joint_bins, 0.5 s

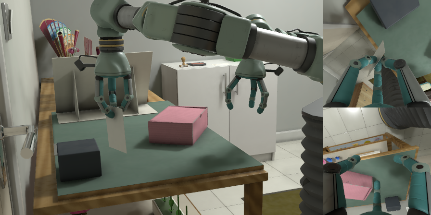R joints 88 19 -74 109 -132 123 123, 444 -17 142, 5 10 -99, -22 97 9, 87, tips 0 -52 147, 45 25 146, -45 26 147. L joints 114 47 -110 63 -116 118 -66, 571 436 204, 0 3 -100, 77 -64 -2, 0, tips 0 9 147, 7 -4 146, -5 -1 143. Torso joints 241. Base. Camera -146 1117 439, 62 -75 -23, -78 -63 -4

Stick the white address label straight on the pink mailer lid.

128 128 128 128 128 128 128 157 128 128 128 128 128 128 128 128 128 128 128 128 128 128 128 128 0 128 128 128 128 128 128 128 128 128 128 131 120 131
